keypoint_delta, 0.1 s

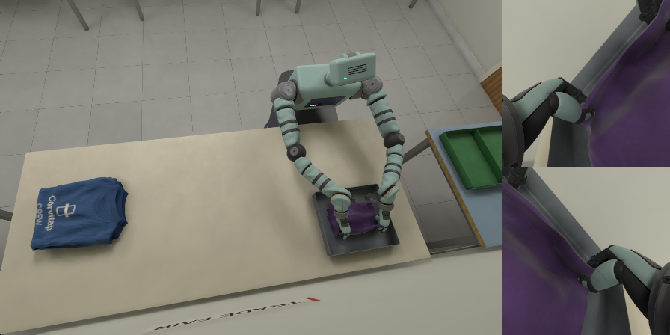R 498 1180 188, 4 98 -20, 22 -21 -95, 1, tips 14 36 102, 17 49 105, 4 50 105. L 675 1179 220, 1 98 -20, -8 20 98, 0, tips 13 -35 104, 16 -47 106, 4 -46 104. Base. Camera 1202, 6 92 40, 100 -6 0

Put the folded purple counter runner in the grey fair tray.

R500500499501499496499501505t501514494i500486495m500495498 L500500500501501500501501500t502481491i500516493m500505497 B500500500
